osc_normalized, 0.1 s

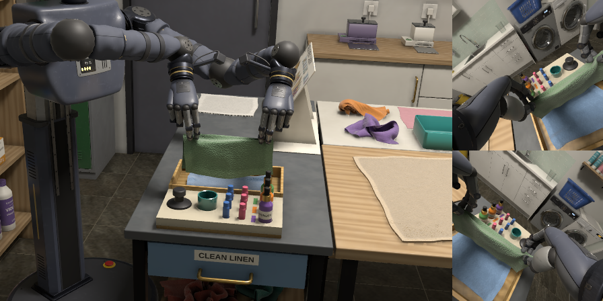R 532 -32 167, 11 3 -99, 67 -74 5, 2, tips 11 41 123, 24 55 124, 7 59 125, -10 42 56, -22 41 51. L 679 77 166, -6 -9 -99, -53 85 -5, 2, tips 21 -42 123, 24 -60 125, 6 -56 124, -10 -42 56, -22 -42 51. Base. Camera 1440 -1078 689, -56 74 -38, 78 62 4

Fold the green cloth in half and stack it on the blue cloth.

[0.009, -0.001, -0.003, 0.002, -0.005, -0.037, 1.00, 0.000, 0.000, 0.000, 0.000, 0.000, 0.000, 0.000, 0.000, 0.000, 0.000, 0.000, 0.000, 0.000, 0.000, 0.000, 0.026, -0.021, -0.009, -0.013, -0.003, -0.050, 1.00, 0.000, 0.000, 0.000, 0.000, 0.000, 0.000, 0.000, 0.000, 0.000, 0.000, 0.000, 0.000, 0.000, 0.000, 0.000, 0.000, 0.000, 0.000]
